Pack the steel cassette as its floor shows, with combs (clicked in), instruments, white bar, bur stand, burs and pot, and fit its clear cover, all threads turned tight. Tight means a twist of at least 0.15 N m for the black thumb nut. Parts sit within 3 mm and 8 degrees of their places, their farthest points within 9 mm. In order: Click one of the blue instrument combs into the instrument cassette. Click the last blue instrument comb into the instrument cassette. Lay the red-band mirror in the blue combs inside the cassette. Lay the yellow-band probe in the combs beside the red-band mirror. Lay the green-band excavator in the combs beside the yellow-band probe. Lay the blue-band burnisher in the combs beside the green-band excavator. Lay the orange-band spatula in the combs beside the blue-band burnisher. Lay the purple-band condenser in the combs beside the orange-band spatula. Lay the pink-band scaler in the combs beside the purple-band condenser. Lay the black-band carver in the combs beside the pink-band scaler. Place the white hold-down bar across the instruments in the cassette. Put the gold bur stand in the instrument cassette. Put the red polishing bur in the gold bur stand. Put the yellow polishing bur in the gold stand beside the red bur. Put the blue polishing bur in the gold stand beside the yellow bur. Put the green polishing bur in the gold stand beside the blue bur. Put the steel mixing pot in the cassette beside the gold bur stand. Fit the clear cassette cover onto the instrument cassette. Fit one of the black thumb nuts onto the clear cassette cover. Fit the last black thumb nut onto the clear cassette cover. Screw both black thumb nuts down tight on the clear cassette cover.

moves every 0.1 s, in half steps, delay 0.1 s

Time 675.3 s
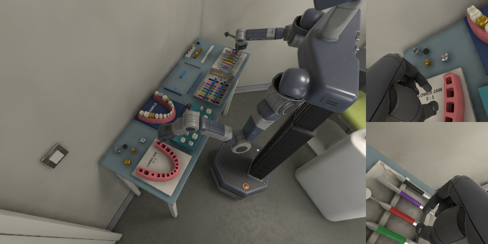C558 R609740561500600500551500586008t515530624i515563626m506544574r490540566l479539560e669672515 L482713363500600500597500477008t515469624i515437625m506456575r490460566l479461560e569707352

hold
R506516498
R509534499500498500500
R506540498
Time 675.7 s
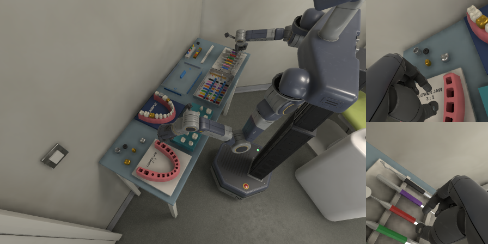C558 R610743560500600500551500586008t515530624i515563626m506544574r490540566l479539560e669672514 L482713363500600500597500477008t515469624i515437625m506456575r490460566l479461560e569707352

R504536499500498500500t500504500i500496500e495510496
R503524498t500505500i500495500e496504498
R502510499t500501500i500499500e497502499
Rt501505498i501494498m500500499r500500499l500500499
